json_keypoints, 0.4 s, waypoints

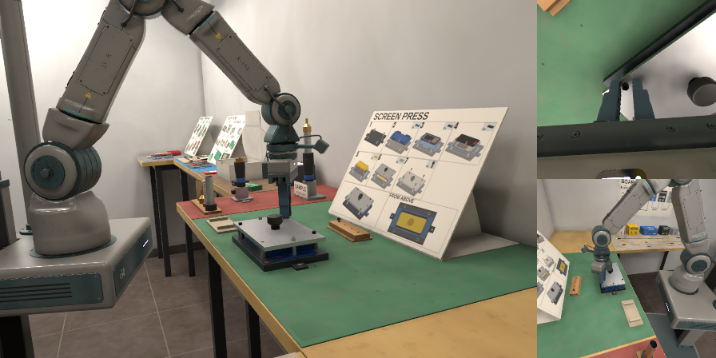R 505 52 59, 0 0 -100, -27 -96 0, 14. Base. Camera 431 -882 283, 4 99 -16, 100 -5 -6
{"arm": {"points": [505.2, 52.6, 179.4, 509.3, 68.4, 59.3, 500.3, 35.8, 59.4]}, "base": [0.0, 0.0, 0.000]}

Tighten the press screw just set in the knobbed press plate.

{"arm": {"points": [505.0, 52.1, 179.1, 512.2, 59.3, 59.1, 498.1, 45.2, 59.1]}}
